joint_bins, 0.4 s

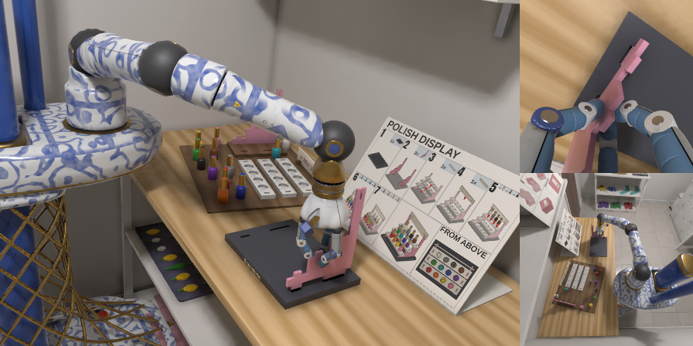R joints -93 -79 -120 58 -63 69 -128, 351 -549 79, 5 -2 -100, -1 100 -2, 1, tips 0 -10 146, 4 6 145, -6 6 144. Torso joints 589. Base. Camera -201 -1143 626, 50 76 -42, 86 -51 10

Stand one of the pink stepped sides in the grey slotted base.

127 125 127 126 126 125 128 66 128 128 128 128 128 128 128 128 128 128 128 128 128
